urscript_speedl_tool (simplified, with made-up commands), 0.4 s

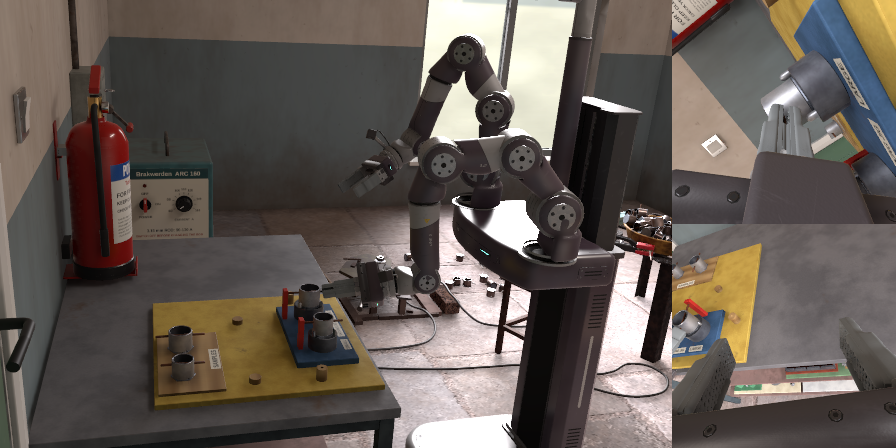R 70 528 1829, -75 52 -40, -37 17 92, 94. L 17 673 1482, -98 19 -4, 17 71 -69, 4. Base. Camera 760, 2 33 95, 100 -5 0

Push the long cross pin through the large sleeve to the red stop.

right: speedl(in_tool([0.000, 0.000, 0.000, 0.00, 0.00, 0.00]), a=5)
right: rq_move(0)
left: speedl(in_tool([0.000, -0.001, 0.002, 0.00, 0.00, 0.00]), a=5)
left: rq_move(205)
set_base([0.000, 0.000, 0.000])
